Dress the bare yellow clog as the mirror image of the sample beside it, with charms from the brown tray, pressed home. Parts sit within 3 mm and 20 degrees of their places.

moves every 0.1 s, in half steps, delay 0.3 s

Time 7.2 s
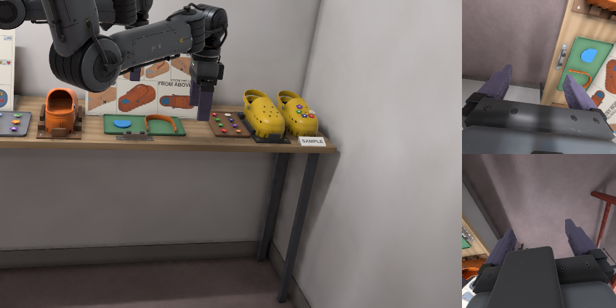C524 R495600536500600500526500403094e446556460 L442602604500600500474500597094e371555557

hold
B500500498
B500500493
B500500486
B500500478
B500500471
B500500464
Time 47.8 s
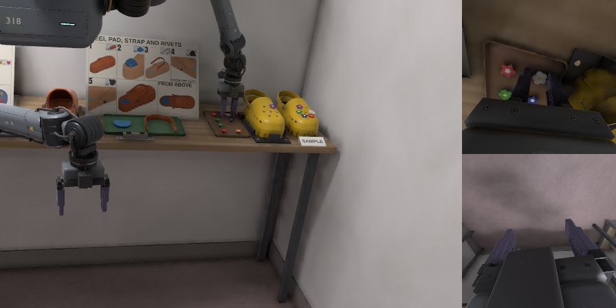C524 R429671522500600500408500461094e347626560 L518662715500600500594500533031e487527684

L500500500500500500497
hold
hold
hold
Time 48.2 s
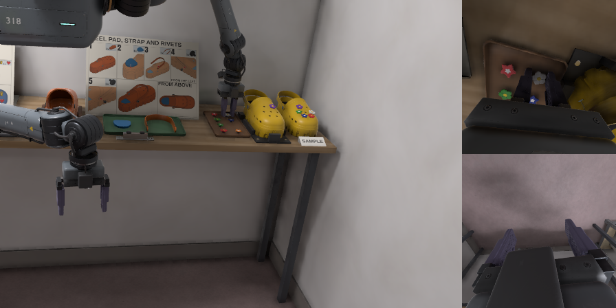C524 R429671522500600500408500461094e347626560 L518662715500600500594500533025e487527684

hold
L501476498
L504450495500502500500
L508434492504512501500
L513428485508524500500
L517432476510530501500
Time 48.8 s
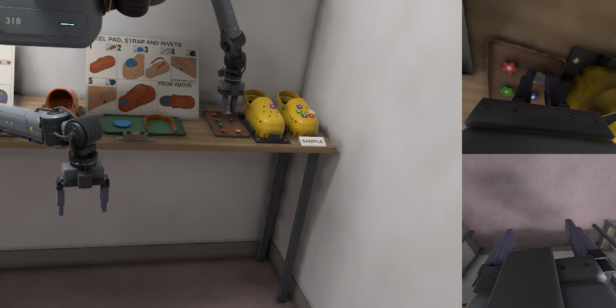C524 R429671522500600500408500461094e347626560 L519656714500600500595500532025e486522683

L521438469512532501500
L527446462512534501500
L531452457512534501500
L534460451512534501500
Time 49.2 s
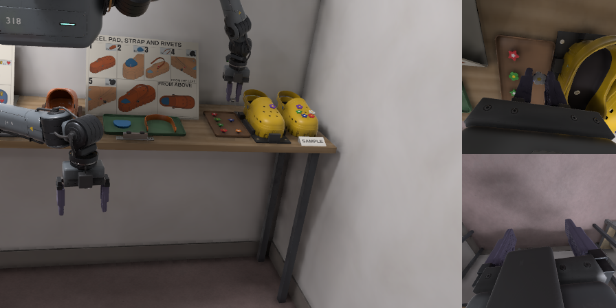C524 R429671522500600500408500461094e347626560 L523641709501600508599499511025e488508675

L535466449512534501500
L538474446512532501500
L540478445512532501500
L541484443510534501500
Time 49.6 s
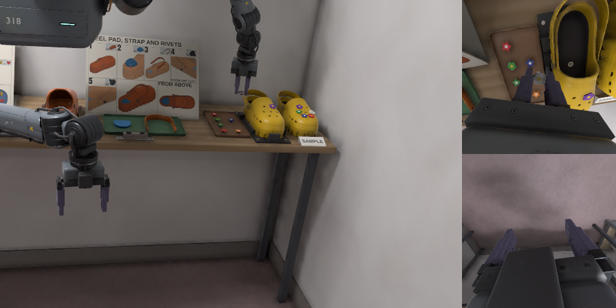C524 R429671522500600500408500461094e347626560 L530631699503598517599500485025e491499665

L543490441510532501500
L548502439510526501500
L548514439508520500500
L538524454
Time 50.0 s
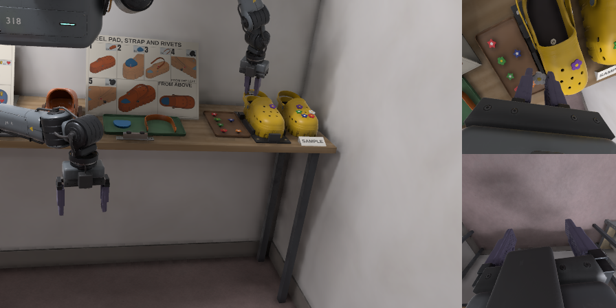C524 R429671522500600500408500461094e347626560 L539628686508597525592503461025e494496656

L525528476
L513520491
L503506497500502500500
hold
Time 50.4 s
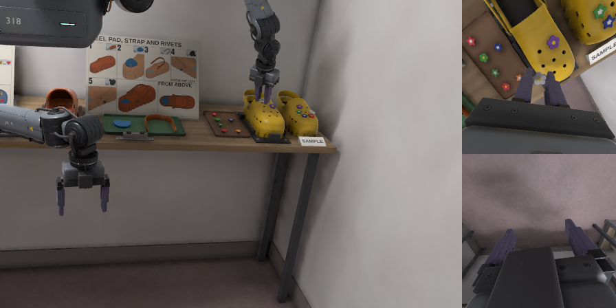C524 R429671522500600500408500461094e347626560 L548632676510596527588505453025e500501653

hold
L508516517499498498500
L515532529
L511530520
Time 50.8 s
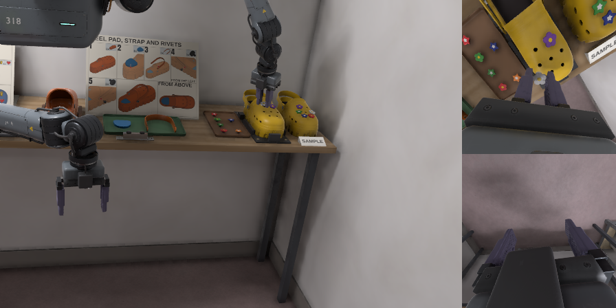C524 R429671522500600500408500461094e347626560 L548633676510596527588505452025e501502652

L504518509
L501512502
L501508502500500500504
L501504502
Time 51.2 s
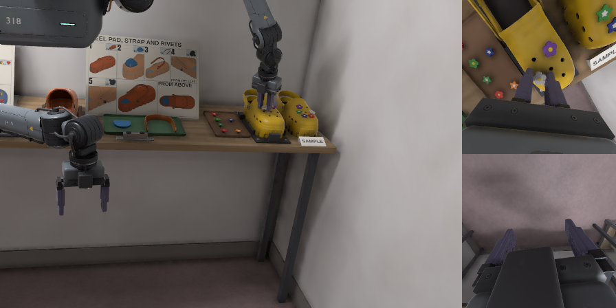C524 R429671522500600500408500461094e347626560 L550639680510596527588504453025e503507654

hold
hold
hold
hold
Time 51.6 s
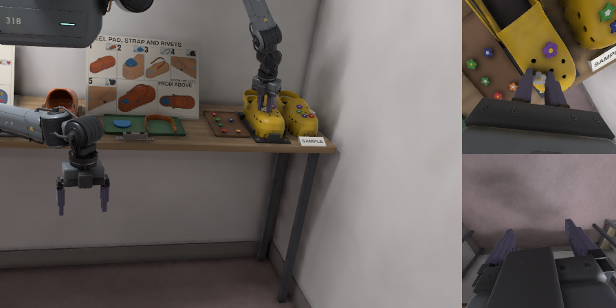C524 R429671522500600500408500461094e347626560 L551640680510596527588504453025e504508654

L500498500500498500500
L499490498499488498500
L497482495498478493500
L497488495499484496500
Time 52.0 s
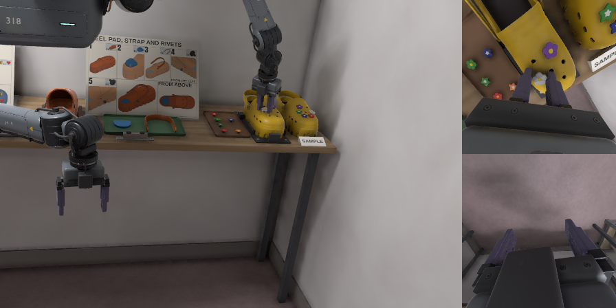C524 R429671522500600500408500461094e347626560 L551640681510596527588504453029e504508654

hold
L500500500
hold
L500500500500500500471
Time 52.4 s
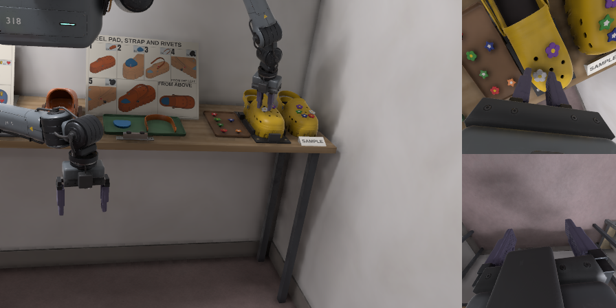C524 R429671522500600500408500461094e347626560 L550637680510596527593501463029e503506655

L500500500
hold
hold
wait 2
L500500500501498498500
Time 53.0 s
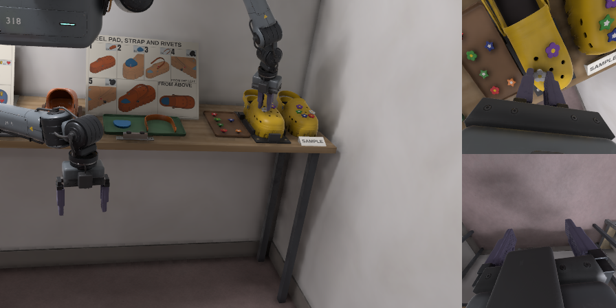C524 R429671522500600500408500461094e347626560 L550637680510596527593501463007e503506655

L501502502506488493500
L501504502513480489500
L500506500522484487500
L498510499530494490500
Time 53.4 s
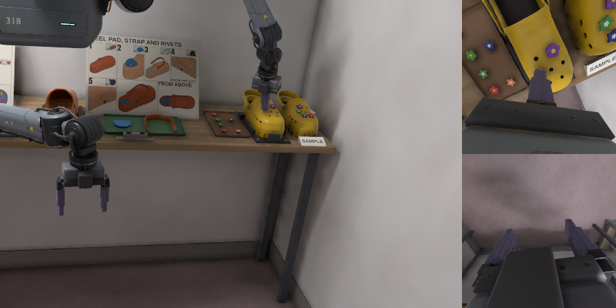C524 R429671522500600500408500461094e347626560 L550637680511595530594499467000e503507655

L495512496531500492500
L493518496527500493500
L490528493516500496500
L487536488
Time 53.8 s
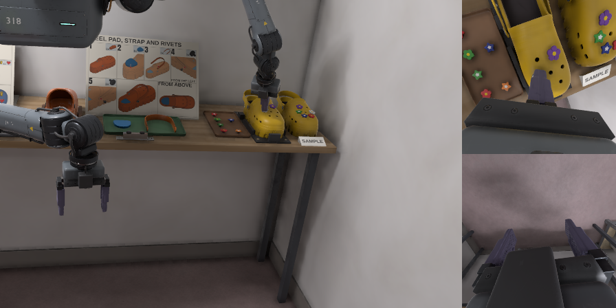C524 R429671522500600500408500461094e347626560 L550638680517586549596497473000e507511651

L485542487497500503500
L485546486
L483548485
L483550485
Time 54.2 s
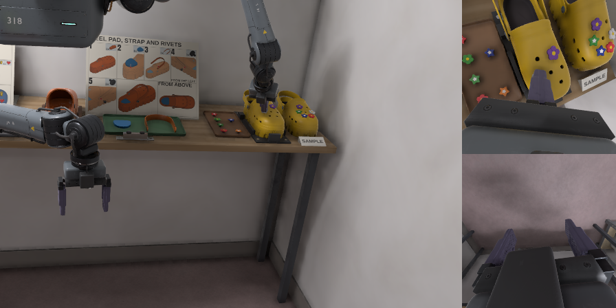C524 R430671523500600500408500461094e347626560 L550639679519579558596496473000e509515650

L483550485488500507500
L483550487485500508500
L485550487481502507500
L484548489479502509500
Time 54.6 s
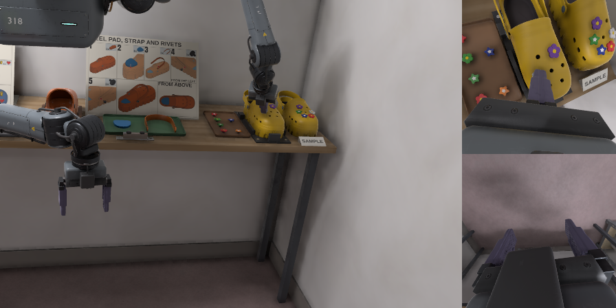C524 R430671523501600500408500461094e347626560 L550639679520579559596496473000e510516650

L484548489478502511500
L484550489476502510500
L484550489475502510500
L484548491475502510500
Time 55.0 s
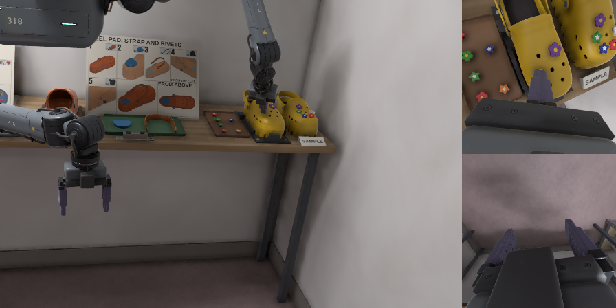C524 R430671522501600500408501461094e347626560 L550640678518582554596496473000e509514650

L484546491476502510500
L485544494479502509500
L488534499481502509500
L493522504481502509500
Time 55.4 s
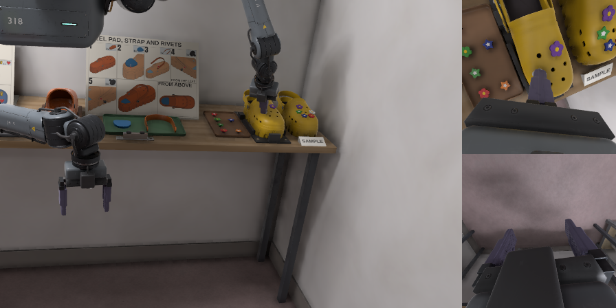C524 R430671523501600500408501461094e347626560 L550640679515589542596496473000e506511652

L495512509483502508500
L499504512488500507500
L499502512
hold
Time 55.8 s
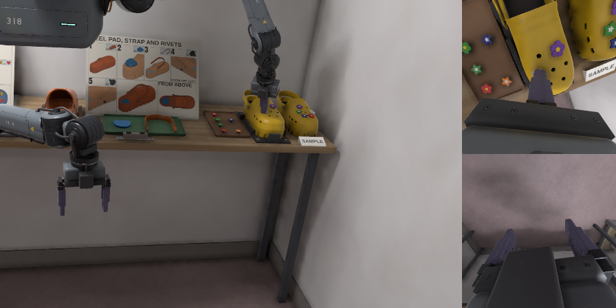C524 R430671522500600500408500461094e347627560 L550640679512595530596496473000e504508654

L499504510500500500500
hold
hold
L499492502
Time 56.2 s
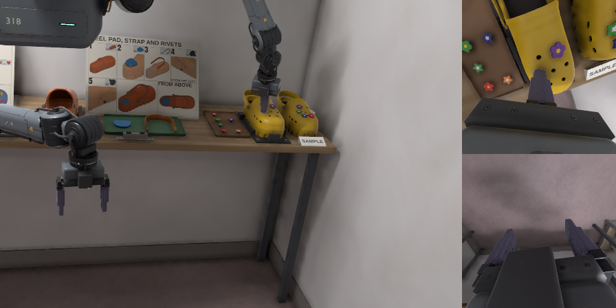C524 R429670522500600500408500461094e347627560 L550640679510596526596497473000e504508654

L495480496502500501531
L477464492498498501500
L454456495493494502500
L428466505487490503500
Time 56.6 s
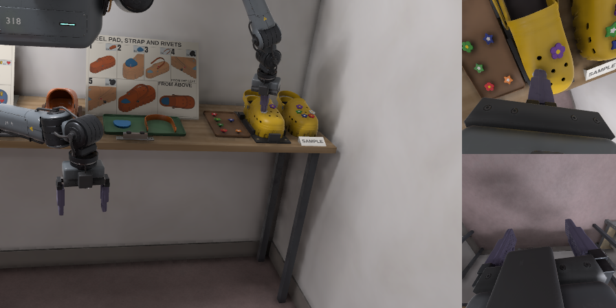C524 R429671522500600500408500461094e347627560 L550639679510596527596497473000e503508654

L411486513482486503500
L406508516480484505500
L408528516479484507500
L417548514479484507500
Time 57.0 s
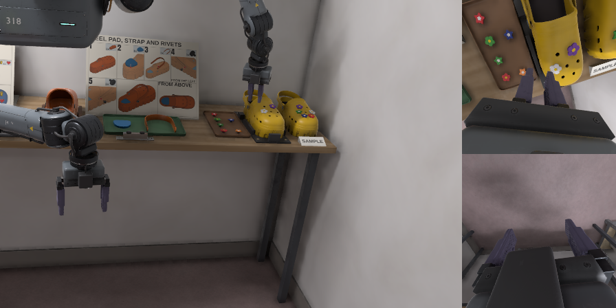C524 R429671522500600500408500461094e347626560 L535631680507598519598497481031e493496658

L430564514480484505500
L449578511484488504500
L467584507491492502500
L482572503
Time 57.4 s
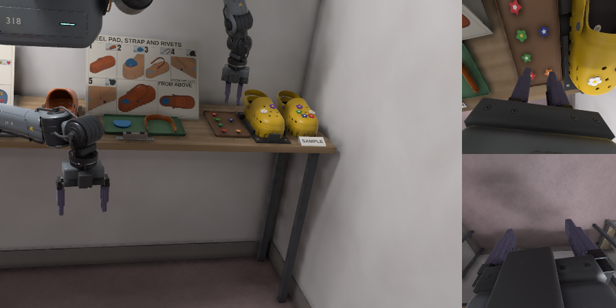C524 R429671522500600500408500461094e347626560 L516641683501600504600499493031e490500666

L493550502
L498524501500500500500
L500506500
hold
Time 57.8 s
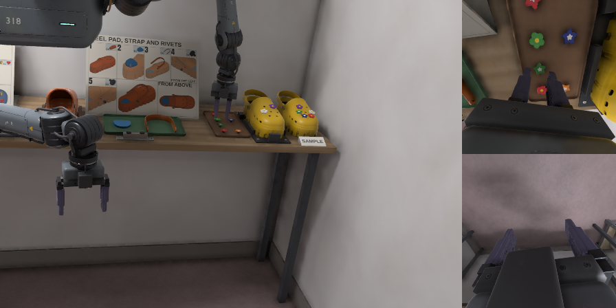C524 R429671522500600500408500461094e347626560 L512656684500600500600500497031e495513670

hold
L502510501500494500500
L501520502502490501500
L499522502
L500516500500498500500
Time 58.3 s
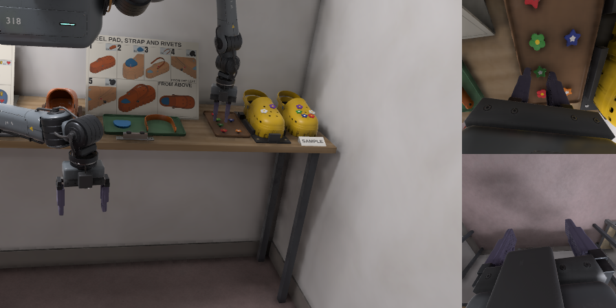C524 R429671522500600500408500461094e347626560 L512657684501600500600499498031e496514671

L501510498
L500504500
L499502502
L499500502500500500497
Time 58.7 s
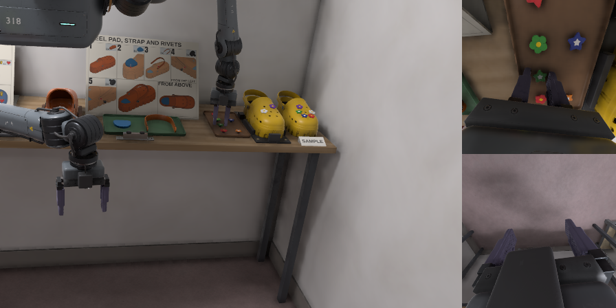C524 R429671522500600500408500461094e347626560 L512661684500600500600500502031e498518671

L500500500499500502496
hold
L500500500500500500497
hold
